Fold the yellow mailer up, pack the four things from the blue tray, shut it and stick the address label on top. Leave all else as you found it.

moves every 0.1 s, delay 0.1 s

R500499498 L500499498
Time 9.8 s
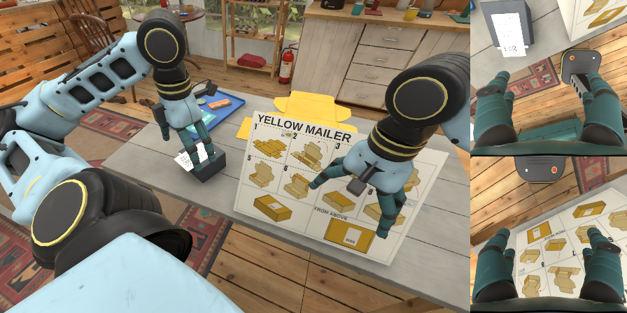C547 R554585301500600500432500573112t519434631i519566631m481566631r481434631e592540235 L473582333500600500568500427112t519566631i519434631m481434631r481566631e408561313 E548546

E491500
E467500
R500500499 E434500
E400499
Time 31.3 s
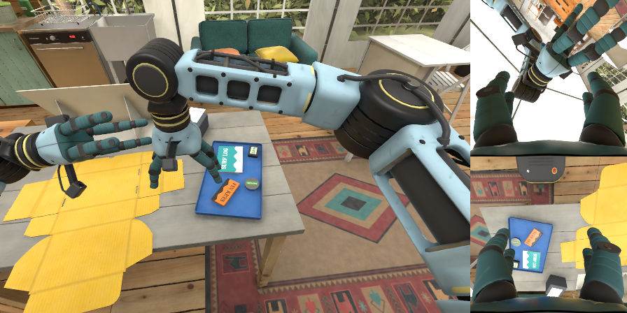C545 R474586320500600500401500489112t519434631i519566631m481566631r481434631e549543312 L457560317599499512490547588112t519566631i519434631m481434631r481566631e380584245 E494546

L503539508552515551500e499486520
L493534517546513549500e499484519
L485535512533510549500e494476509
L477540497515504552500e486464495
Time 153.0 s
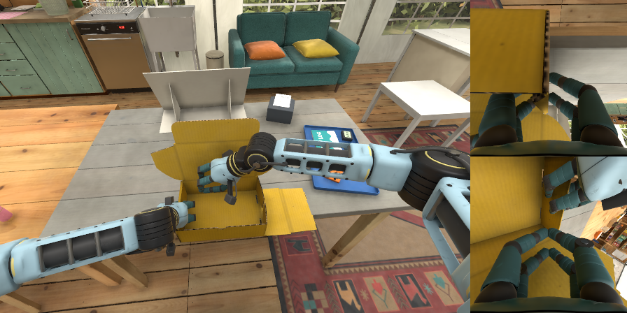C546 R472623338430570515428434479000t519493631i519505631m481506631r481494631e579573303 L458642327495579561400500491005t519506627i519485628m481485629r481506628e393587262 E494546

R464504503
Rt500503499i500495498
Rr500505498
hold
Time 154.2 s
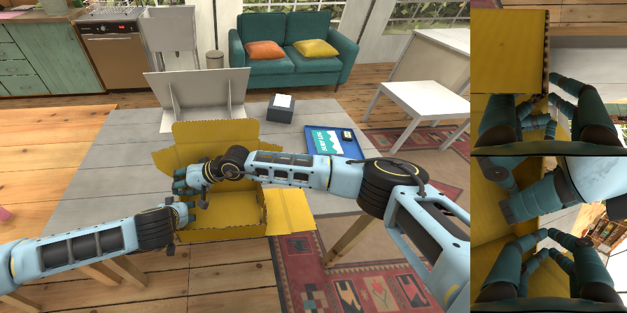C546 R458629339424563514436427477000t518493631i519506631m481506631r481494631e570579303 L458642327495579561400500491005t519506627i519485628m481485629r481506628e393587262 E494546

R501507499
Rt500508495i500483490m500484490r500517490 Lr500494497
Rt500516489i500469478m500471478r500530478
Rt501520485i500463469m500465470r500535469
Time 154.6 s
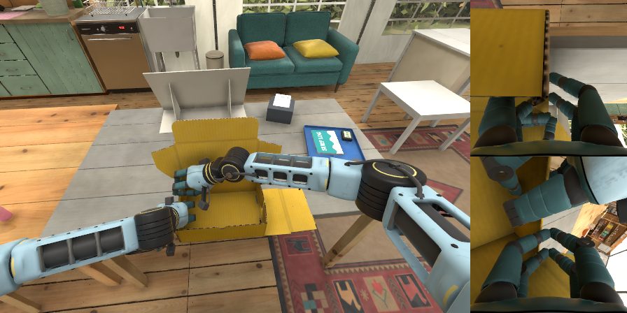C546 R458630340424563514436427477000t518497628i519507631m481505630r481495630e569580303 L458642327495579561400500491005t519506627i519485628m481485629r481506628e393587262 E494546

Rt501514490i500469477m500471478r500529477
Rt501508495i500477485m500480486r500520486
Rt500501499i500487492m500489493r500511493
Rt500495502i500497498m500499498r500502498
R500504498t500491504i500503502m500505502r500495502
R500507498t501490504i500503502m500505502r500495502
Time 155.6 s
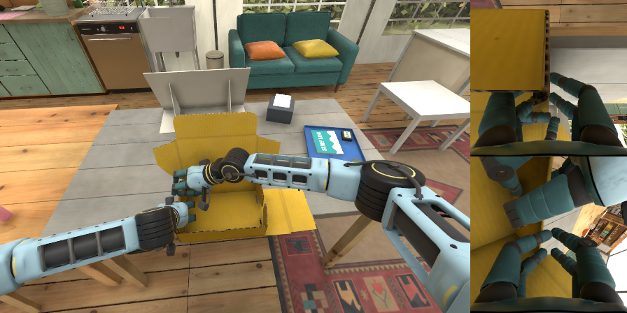C546 R458630340423563514436427477000t518498626i519511632m481511631r481490631e569580303 L458642328494579561400499491006t519507628i519484628m481484629r481507629e393588263 E494546

Rt501495501i500486492m500488493r500512493 L500500500i500498500m500498500
Rt501505496i500472481m500474483r500526483 Lt500501500m500501500
Rt501513492i500463471m500465474r500535473 Li500503500m500504500
Rr500531476 Lt500503500i500505500m500503500r500503500
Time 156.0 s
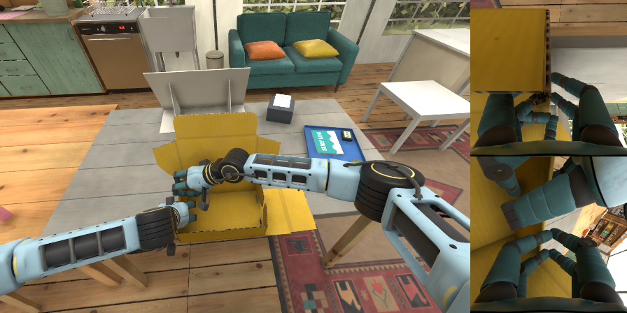C546 R458631340424563514436427477000t518500623i519508630m481506628r481495628e569580303 L458642328494579561400499491011t519509628i519482628m481483629r481509629e393588262 E494546

Ri500465473m500469477 Lt500504501i500504501m500501501r500506501
Lt500504501r500505501
Ri500464473r500531476 Li500503500
Rm500469477 Li500504499
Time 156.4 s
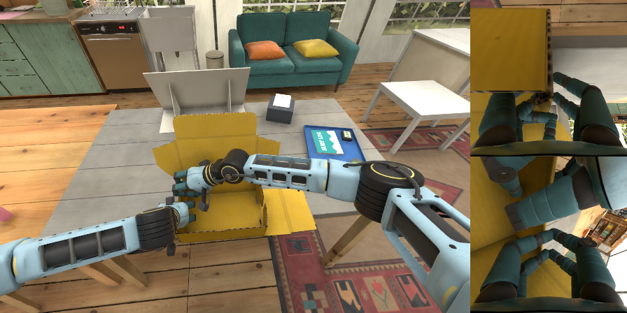C546 R458631340424563514436427477000t518500623i519507630m481505628r481496628e569580303 L458642327494579561400499491013t519513629i519484629m481484630r481514629e393588262 E494546

Rt500507497i500470479m500475483r500525482 Li500504499
Rt500501500i500478487m500483490r500517489 Li500504499m500500499
Rt500495503i500487494m500492496r500508496
Rt500489505i500497499m500502500r500499500 Li500505499
Rt501488506i500499500m500504501r500497501
Rt501495502i500486493m500491495r500509495 Li500505498
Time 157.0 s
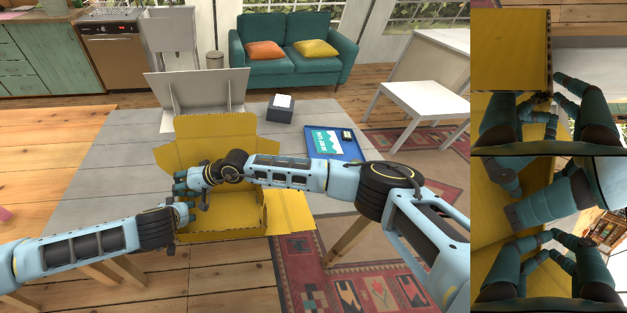C546 R458631340423563514436427477000t518499624i519509631m481508628r481493629e569580303 L458642328494579561400499491013t519514629i519485630m481484629r481514629e393588263 E494546

Rt501504497i500472481m500476484r500523484
Rt500510492i500466472m500470476r500530476 Li500505498
Rt500508493i500468473m500472477r500528477
Rt500503497i500475481m500478484r500522484
Rt500498501i500483489m500487491r500513491 Li500506498
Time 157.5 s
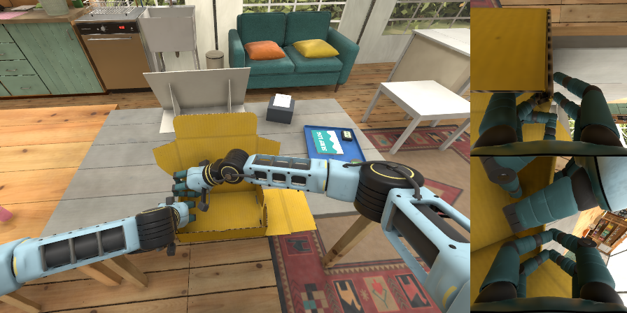C546 R458631340423563514436427477000t518499621i519506629m481505627r481496627e569580303 L459642328494579561400499491013t519514629i519485629m481484629r481514629e393588263 E494546

Rt500493504i500493496m500496497r500504497
Rt500487507i500502502m500505502r500495502
Rt500485507i500504503m500507503r500493503
Rt500493503i500491495m500494496r500506496 Li500506497
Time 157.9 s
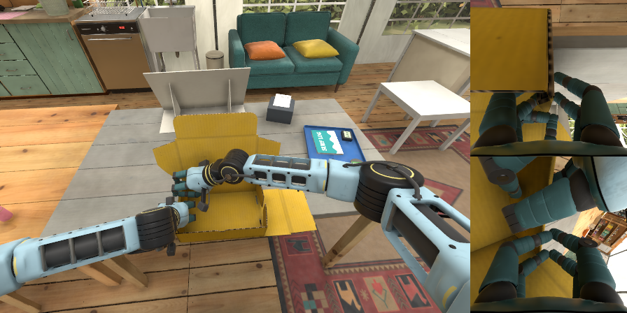C546 R458631340423563514436427477000t518497622i519509631m481509628r481492628e569580303 L459642328494579561400499491013t519514629i519485629m481484629r481514629e393588263 E494546

Rt501502498i500476483m500477485r500523485
Rt501508494i500469474m500469477r500531476
Rt500505496i500474479m500475482r500525482
Rt500499501i500482488m500483490r500517490 Li500506498
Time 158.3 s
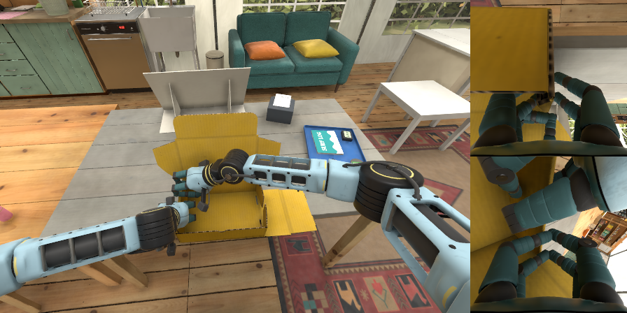C546 R458631339423563514436427478000t518498620i519505627m481505625r481496626e569580303 L459642328494579561400499491012t519514629i519485628m481484629r481514629e393588262 E494546

Rt500494504i500490495m500492496r500508496
Rt500489507i500499501m500501501r500499501 Li500507498
Rt500486508i500505504m500507504r500493504
Rt500489506i500500501m500502501r500498501
Rt500498501i500483489m500485491r500515491
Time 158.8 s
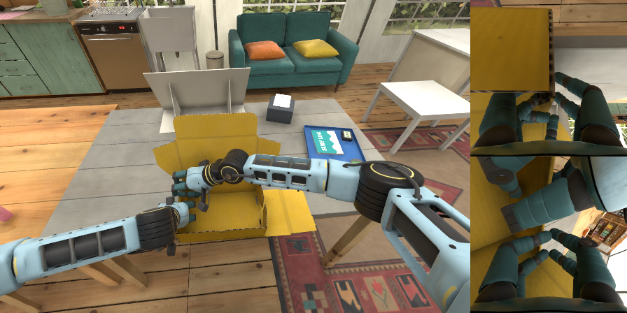C546 R458631340423563514436427478000t518497622i519509631m481510628r481491628e569580303 L459642328494579561400499491012t519514629i519485629m481484629r481514629e393588263 E494546

Rt500508495i500469475m500470478r500530477
Rt500508495i500470475m500472479r500528478
Rt500506497i500474479m500475482r500525481
Rt500501500i500481487m500483489r500517488
Rt500495503i500489494m500491495r500509495
Rt500490506i500498500m500501500r500499500
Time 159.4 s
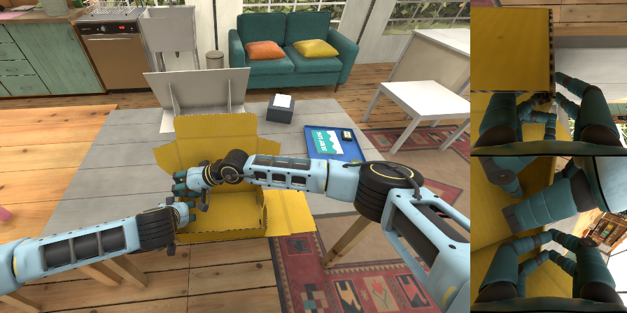C546 R458631339423563514436427478000t518498620i519506628m481506626r481495626e569580303 L459642328494579561400499491012t519514629i519486629m481484629r481514629e393588263 E494546

Rt500485508i500505504m500508504r500492504
Rt500487506i500501501m500504502r500496502
Rt501497502i500485491m500487493r500514493
Rt501507496i500470477m500471480r500529479
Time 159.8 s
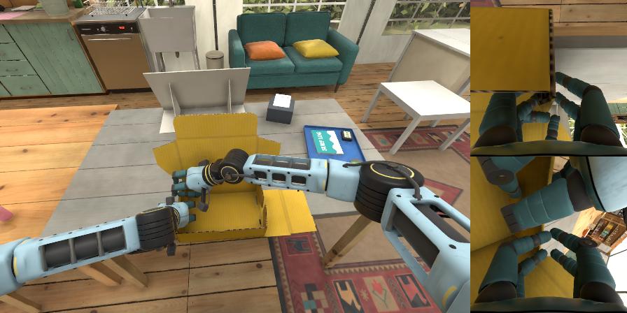C546 R458631340423563514436427478000t518497621i519507629m481508627r481493627e569580303 L459642328494579561400499491012t519514629i519486629m481484629r481514629e393588263 E494546

Rt500509495i500470475m500471478r500529477
Rt500504498i500476482m500478485r500522484
Rt500498502i500485491m500487493r500513492
Rt500492504i500493497m500496498r500504498
Rt500487507i500502502m500505503r500495503
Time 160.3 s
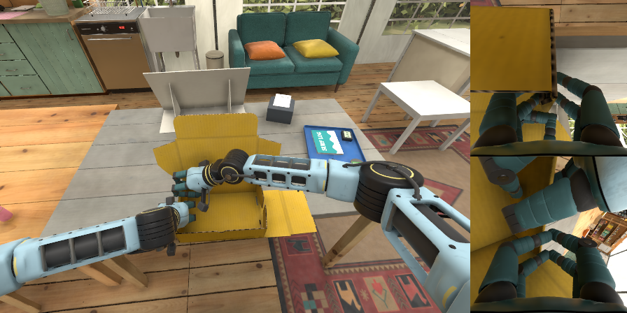C546 R458631339423563514436427478000t518498620i519506628m481506626r481495626e569580303 L459642328494579561400499491012t519514629i519486629m481484629r481514629e393588263 E494546

Rt500485507i500505503m500508503r500493503
Rt500492505i500493497m500496498r500504498
Rt500501499i500478484m500479486r500521486
Rt500508494i500469474m500468477r500531476 Li500506497
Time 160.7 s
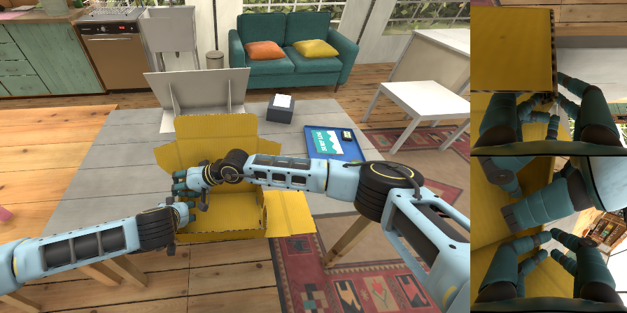C546 R458631340423563514436427478000t518497621i519507629m481508627r481494627e569580303 L459642328494579561400499491012t519514629i519486629m481484629r481514629e393588263 E494546

Rt500507495i500473476m500473480r500527479
Rt500503499i500478484m500479486r500521486
Rt500497502i500486491m500488492r500513492
Rt500492505i500494498m500496498r500504498 Li500506498
Rt500487508i500502503m500505503r500495503
Rt500486508i500505504m500508504r500492504
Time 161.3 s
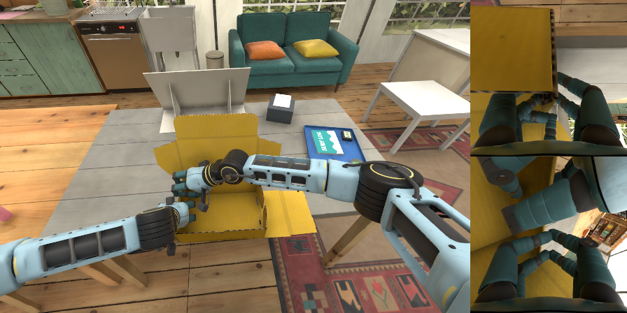C546 R458631339423563514436427478000t518498620i519507628m481507626r481495626e569580303 L459642328494579561400499491012t519514629i519486628m481484629r481514629e393588263 E494546

Rt500491505i500494498m500498499r500502499
Rt501501499i500479485m500480487r500520487
R502503500t501509494i500468473m500468476r500532475
R503495500501500499500t500510496i500470476m500472480r500528479
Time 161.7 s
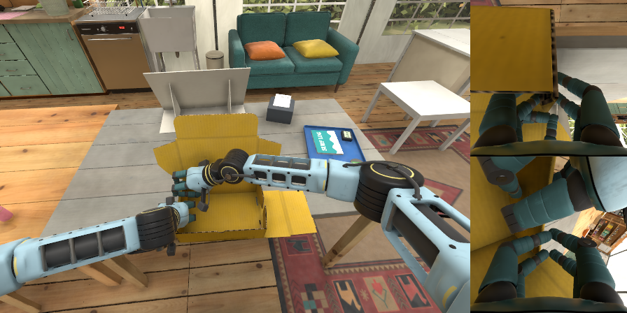C546 R458631340423563514436427478000t518498620i519506628m481506625r481495626e569580303 L459642328494579561400499491012t519514629i519486628m481484629r481514629e393588263 E494546

R505487499502499497500t500510497i500470477m500472481r500528480
R504486499502498497500t500511497i500469477r500528481
Rm500471481r500529480 Li500503499
Rt500512495i500468475r500530479 Lt500499500
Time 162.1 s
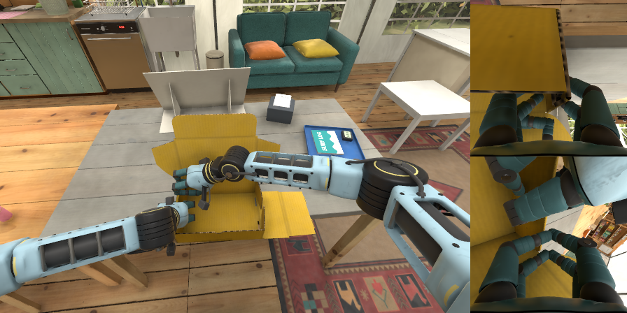C546 R459628339425565514434429476000t518498622i519506629m481505626r481496626e570578303 L458642327494579561400499491010t519515629i519488628m481484629r481515630e393587262 E494546

Rt500511495i500468475m500472480r500528479
Rt500505498i500475483m500479486r500521486 Lt500498500i500502500
R501499499501499499500t500499501i500484490m500487493r500513492 Li500501500
R501499499502496492500t500493504i500493497m500497499r500504498
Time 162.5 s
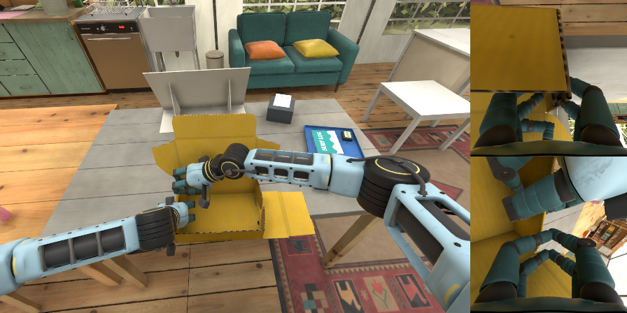C546 R459628339425565514434429475000t518498623i519506629m481505627r481495627e570578303 L458642327494579561400499491011t519515629i519488628m481484629r481515630e393587262 E494546

R502498499505492484500t500488505i500502501m500506502r500495502 L500499499499500499500t500498499i500501499
R502498499507489477500t500489505
R502500499507488475500 Lt500497499i500501500
R502504500505491481500t500508497i500487493m500487494r500513494 Li500501500
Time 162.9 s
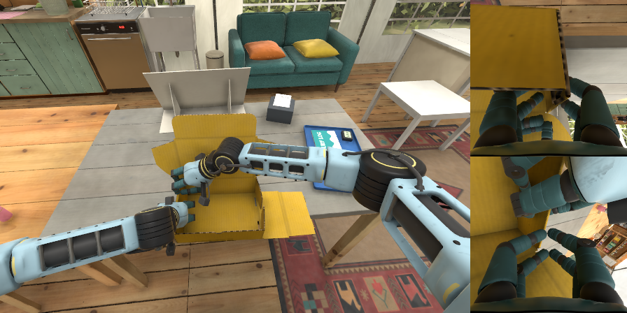C546 R459628339437576511425443465004t518487628i519507630m481510628r481491629e564572306 L458642327495579561400500491011t519514629i519487628m481484629r481515630e393587262 E494546

R501509499503495489500t500520490i500473481m500472483r500527482 Li500501500
R501512499t500523487i500469475m500469477r500531476 Lt500498499
R501513499t500517491i500475481m500474481r500526481
R501509499t500511495i500483488m500482488r500518488
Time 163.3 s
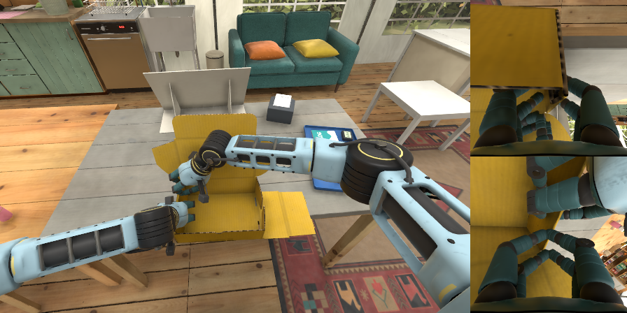C546 R460631339447584510421455459000t518492626i519502627m481505627r481496627e560571306 L458642327495579561400500491011t519514629i519486629m481484629r481515630e393587262 E494546

R501505499t500504499i500492495m500491495r500509495 Li500501499
Rt500498501i500501500m500501500r500500499
Rt500494502i500506502m500506502r500494502
Ri500506503m500506502
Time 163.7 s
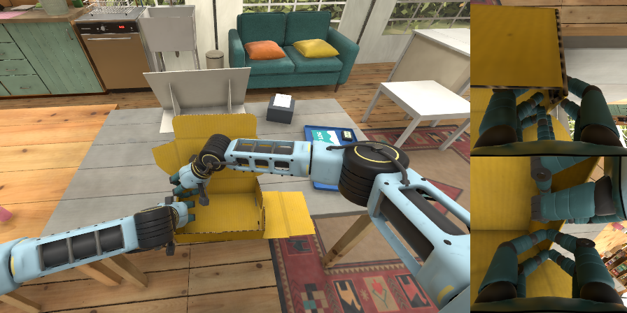C546 R460633339447584511421455459000t518490627i519503628m481507627r481494627e559572306 L458642327495579561400500491012t519514629i519486628m481484629r481515630e393587262 E494546

Rt500501500i500499500m500498499r500502499 Li500501500
Rt500514494i500483490m500480489r500520489
Rt500523487i500471477m500468477r500532477
Rt500518489i500475480m500474481r500526481
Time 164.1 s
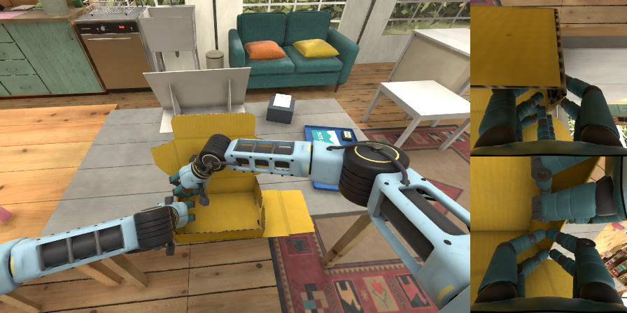C546 R460633339447584511421455459000t518491627i519502627m481506627r481495627e559572306 L458642327495579561400500491012t519514629i519485629m481484629r481515630e393587262 E494546

Rt500511495i500484489m500483489r500517489 Li500502500
Rt500504498i500493495m500492495r500508495 L502500500
Rt500497501i500502500m500501500r500499500
Rt500494503i500507503m500506503r500493503
hold
Rt500502500i500498500m500497499r500503499
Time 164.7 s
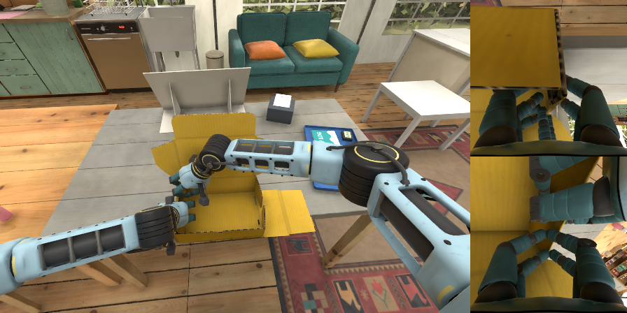C546 R460633339447584511421455459001t518487629i519504627m481509628r481492628e559572306 L459642328495579561400500491012t519514629i519485629m481484629r481515630e393587262 E494546

Rt500515493i500483489m500480488r500521488 Li500502499
Rt501524486i500471477m500467476r500533476
Rm500471478 Lt500497499
Rt500514492i500480485m500478485r500522485
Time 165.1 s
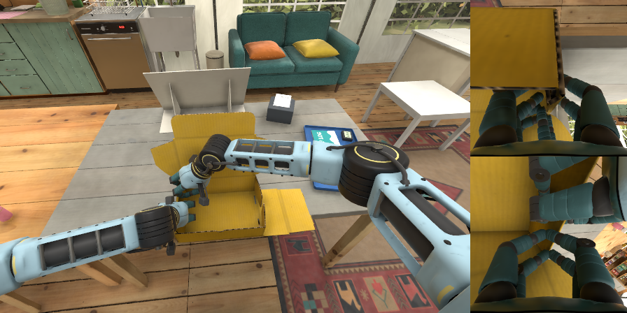C546 R460633339447584511421455459000t519491627i519502626m481506626r481495627e559572306 L459642328495579561400500491012t519513629i519485629m481484629r481515630e393587262 E494546

Rt500508496i500488492m500486492r500514491
Rt500502499i500497498m500495497r500505497
Rt500495502i500506503m500505502r500496502
Rt500494503i500508504m500507503r500494503
Ri500506503 Li500503499
Rt500508496i500491495m500489494r500511494
Rt500520489i500476483m500472482r500527482 Lt500498499
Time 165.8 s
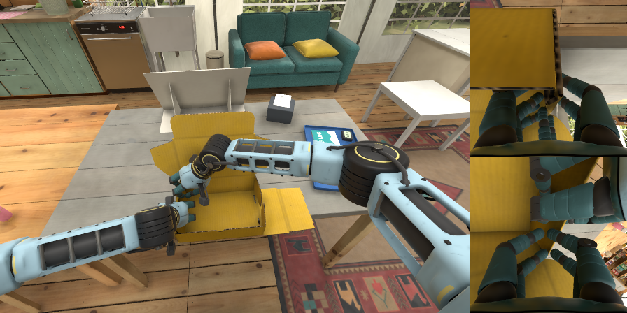C546 R460633339447584511421455459003t519486630i519505628m481511629r481490629e559572306 L459642327495579561400500491012t519513629i519485629m481484629r481515630e393587262 E494546

Rt500524486i500470477m500467476r500532476
Rt500517490i500477482m500475482r500525481 L501499499
Rt500511495i500485490m500483490r500517489
Rt500504498i500493496m500492496r500509495
Rt500498501i500502501m500501500r500500501
Rt500494503i500508504m500507503r500494503
hold
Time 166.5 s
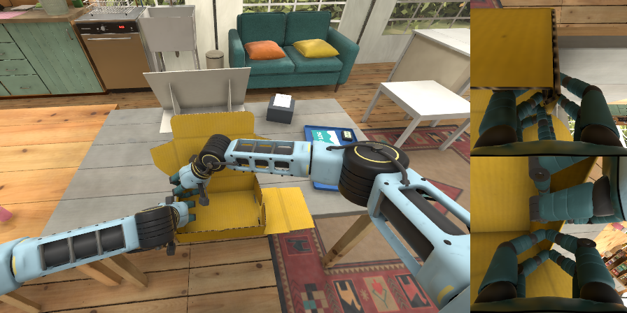C546 R460633339447584511421455459000t519489628i519503626m481507627r481494627e559572306 L459642327495579561400500491012t519513629i519485629m481484629r481515630e393587262 E494546

Rt500501500i500499500m500499500r500500499
Rt500514493i500483490m500481489r500518489 Lt500498500
Rt500524487i500471479m500468478r500531478
Rt500519489i500475481m500473481r500527481
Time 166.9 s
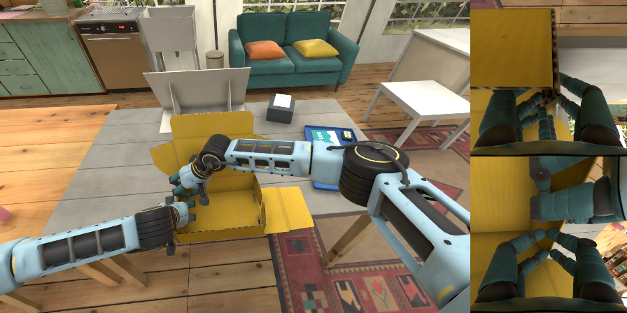C546 R460633339447584511421455459000t519491627i519502626m481506626r481495626e559572306 L459642327495579561400500491012t519513629i519486629m481484629r481515630e393587262 E494546

Rt500512494i500483489m500482489r500518489
Rt500506498i500492495m500491495r500509495
Rt500499501i500501500m500500501r500500501
Rt500495502i500508503m500507503r500493503
Rt500495502
Rt500501500i500499500m500500499r500500499 Lt499499499
Rt500514494i500483491m500482490r500518490
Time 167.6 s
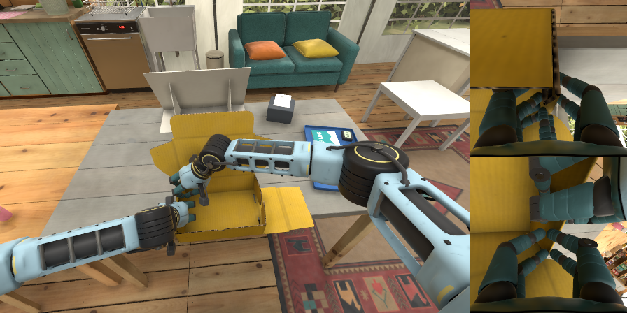C546 R460633339447584511421455459003t519487630i519506627m481511629r481490629e559572306 L459642327495579561400500491012t519513629i519486629m481484629r481515630e393587262 E494546

Rt500523487i500471479m500468478r500532478
Rm500473481r500527481 Lt500499499i500503499
Rt500512494i500483489m500482489r500518489
Rt500506497i500492495m500491495r500509495
Rt500499500i500501500m500500501r500500501
Rt500495502i500507503m500507503r500493503 Lt501498500r500499499
Rt500495502i500507503
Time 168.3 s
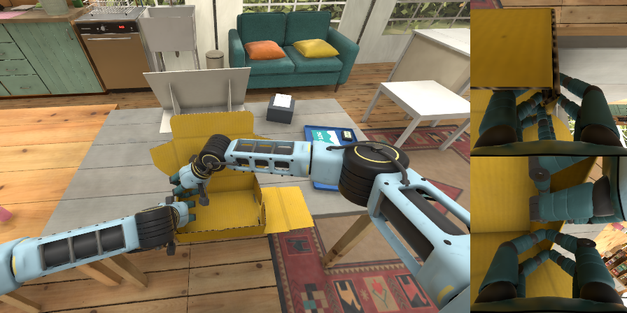C546 R460633339447584511421455459000t519490628i519503626m481507627r481494627e559572306 L459642327495579561400500491012t518514628i519486629m481484629r481515630e393587262 E494546

Rt500498501i500504502m500503501r500497501
Rt500511495i500487492m500484491r500516491 Li500504500
Rt500522488i500473481m500470480r500530479 Lr500498500
Rt500522487i500471478m500470478r500530477
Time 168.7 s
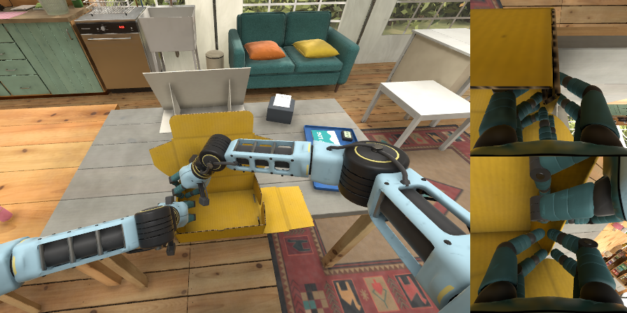C546 R460633339447584511421455459000t519491628i519502626m481506626r481495626e559572306 L459642327495579561400500491011t519514629i519486629m481484629r481515629e393587262 E494546

Rt500516491i500478484m500477484r500523484 Li500503499
Rt500509495i500486491m500485491r500515491
Rt500503499i500495497m500494497r500506497
Rt500497502i500504502m500503502r500497502 Li500502498
Rt500494503i500508504m500507503r500493503 Lt499499500
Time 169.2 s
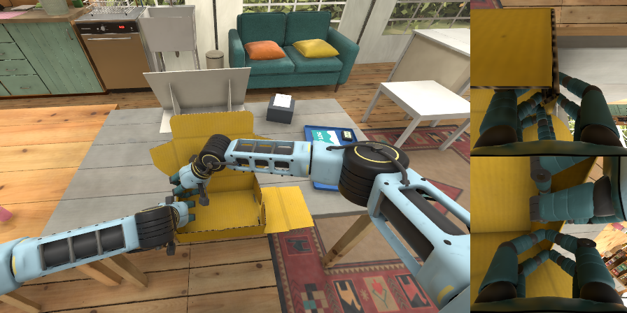C546 R460633339447584511421455459000t519490628i519503626m481507627r481494627e559572306 L459642327495579561400500491011t519514629i519487629m481484629r481515630e393587262 E494546

Rt500495502i500507503
Rt500502499i500498499m500497499r500504499 Li500502499
Rt500516492i500482489m500479488r500521488
Rt500525486i500470478m500467477r500533476 Li500502499r500498499
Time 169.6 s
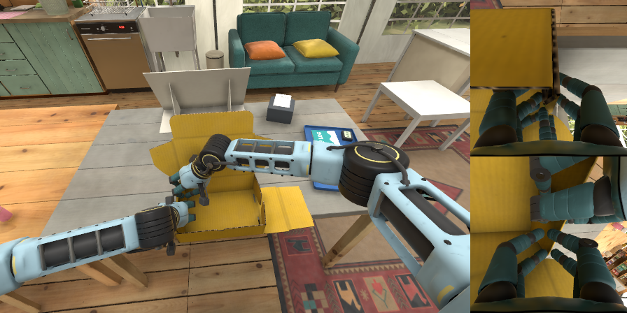C546 R460633339447584511421455459000t519491628i519502626m481506627r481495627e559572306 L459642327495579561400500491012t518514629i519486628m481484629r481515630e393587262 E494546

Rt500519489i500474481m500472480r500527480
Rt500512494i500483489m500481488r500519488
Rt500506497i500492495m500490494r500510494
Rt500499500i500501500m500499499r500501499 Lt501499499
Rt500494503i500508504m500507503r500494503 Lr500499499
Rt500495502
Rt500498501i500505502
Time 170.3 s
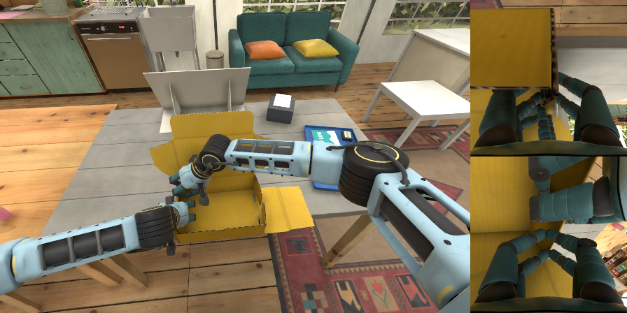C546 R460633339447584511421455459001t519488629i519505627m481509628r481492628e559572306 L459642327495579561400500491012t519513629i519486628m481484629r481515629e393587262 E494546

Rt500511495i500487493m500486492r500514492 Li500502500
Rt500522489i500474482m500470481r500529481
Rt500523486i500470477m500468476r500531476 Lr500498500
Rt500515492i500480486m500478486r500521486
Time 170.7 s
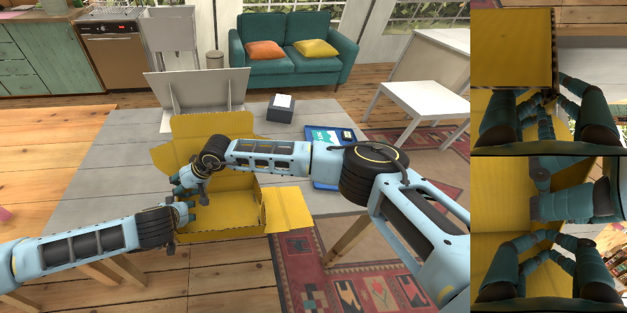C546 R460633339447584511421455459000t519491628i519501626m481506626r481495626e559572306 L459642327495579561400500491012t519514629i519485629m481484629r481515629e393587262 E494546

Rt500508496i500489493m500487493r500513492 Lt499498500i500503499
Rt500502500i500498499m500496499r500504499
Rt500495502i500507503m500506503r500494503
Rt500495502
Lt500499500
Rt500510496i500488494m500486493r500514493
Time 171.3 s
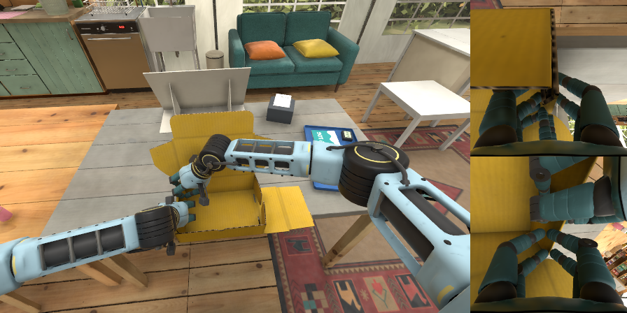C546 R460633339447584511421455459003t519487630i519505627m481511629r481491629e559572306 L459642327495579561400500491012t518513629i519485629m481484629r481515629e393587262 E494546

Rt500521489i500475483m500471481r500529481
Rt500523486i500471478m500468477r500532476
Rt500517490i500477483m500475482r500525482
Rt500511494i500485490m500483489r500517489
Rt500504498i500494496m500492495r500508495
Rt500498501i500503501m500501500r500499500 Lt501499499
Rt500495502i500508503m500506502r500494502
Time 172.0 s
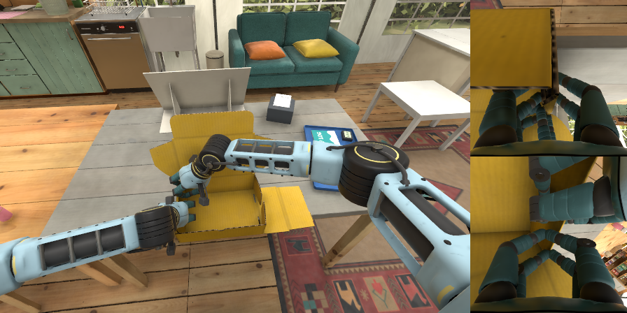C546 R460633339447584511421455459000t519490628i519502626m481507627r481494627e559572306 L459642327495579561400500491012t518513629i519485629m481484629r481515629e393587262 E494546

Ri500507503
Rt500503499i500496499m500496498r500504498
Rt500516492i500480489m500479488r500521487 Li500503499
Rt500524486i500469477m500467476r500532476
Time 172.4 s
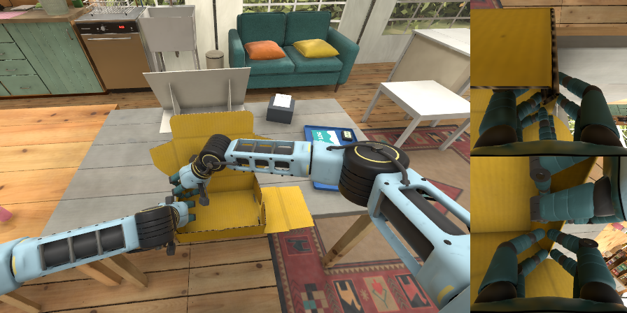C546 R460633339447584511421455459000t519491628i519502626m481506626r481495627e559572306 L459642327495579561400500491012t519514629i519486629m481484629r481515629e393587262 E494546

R501494499t500518490i500476482m500474482r500526482
R502486499t500512494i500484489m500483489r500517489
R500481499499499496500t500505498i500493496m500492496r500509496 Lt499499500
R494484499497497489500t500499501i500502501m500501501r500499501
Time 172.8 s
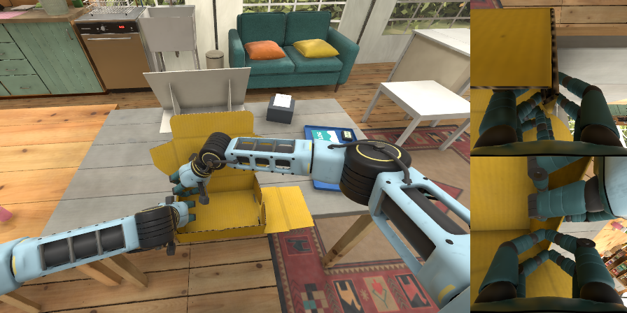C546 R460630340447584511421455459000t519491628i519501626m481506626r481495626e560570306 L459642327495579561400500491012t519514629i519486629m481484629r481515629e393587262 E494546

R488490498495495482500t500495502i500508503m500507503r500494503
R484494498493494477500r500494502
R486496497494495479500t500502499i500498499m500497499r500503499 Lr500499499
R492497496496497486500t500515493i500480488m500479488r500520488
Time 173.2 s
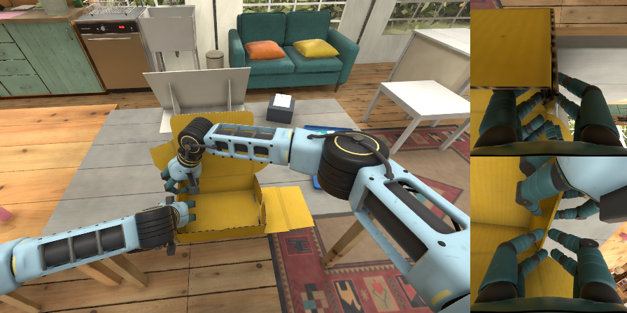C546 R456628339467594502415471456004t519487630i519507628m481510629r481491629e543565305 L459642327495579561400500491012t518513629i519486629m481484629r481514629e393587262 E494546

Rt500524486i500468476m500467476r500533476
R501499498t500518489i500475482m500474481r500526481
Rt500511494i500484490m500482489r500518489 Lr500499500
Rt500505498i500493496m500491495r500509495 Lr500499500
